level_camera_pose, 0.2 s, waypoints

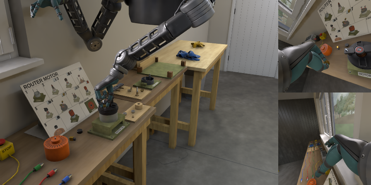R -412 147 1219, 19 66 -72, -82 -29 -49, 96, tips 15 -12 123, 21 106 124, 4 106 125, -13 107 122. L -156 512 1038, 4 98 -20, 98 0 18, 1, tips 16 -36 124, 16 -59 125, 7 -45 63, -10 -43 55. Base. Camera 1548, 0 40 92, 100 1 0
R397537555519566428418471451096t500500500i500500500m500500500r500500500 L461628509504598480598500518001t500500500i500500500m500500500r500500500 B500500500

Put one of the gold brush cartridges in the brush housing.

L459624516507598480594501534000t501490497i501510497r500501501
